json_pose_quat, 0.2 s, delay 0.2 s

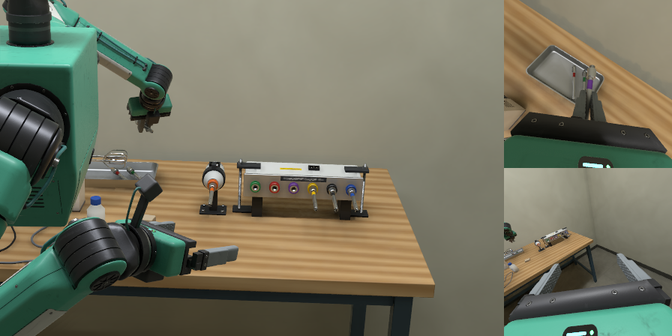R 346 -357 372, 63 74 -24, 76 -65 -1, 110. L 189 800 184, -20 60 -78, 93 36 4, 9. Base. Camera 350 -1461 883, 6 94 -34, 100 -5 4
{"right": {"position": [0.346, -0.357, 0.372], "rotation": [0.260, -0.719, -0.325, -0.557], "gripper": 0.110}, "left": {"position": [0.189, 0.800, 0.184], "rotation": [0.264, -0.527, -0.782, -0.203], "gripper": 0.009}, "base": [0.000, 0.000, 0.000]}

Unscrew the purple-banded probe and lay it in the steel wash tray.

{"left": {"position": [0.128, 0.849, 0.128], "rotation": [0.275, -0.501, -0.802, -0.174], "gripper": 0.001}}
